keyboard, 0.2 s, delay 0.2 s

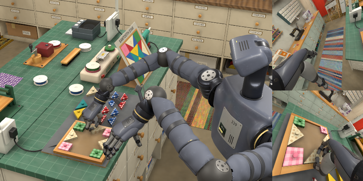R -189 1178 1429, 2 100 3, -74 3 -67, 2, tips 18 34 106, 19 58 108, 7 45 63, -10 42 56, -22 42 51. L -36 893 984, 0 100 0, 94 0 35, 96, tips 15 12 123, 21 -106 124, 4 -106 125, -13 -107 122, -28 -104 102. Camera 2064, 1 56 83, 100 -1 0

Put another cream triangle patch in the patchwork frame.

R> r1 thumb -1 -6 2 index 0 6 3
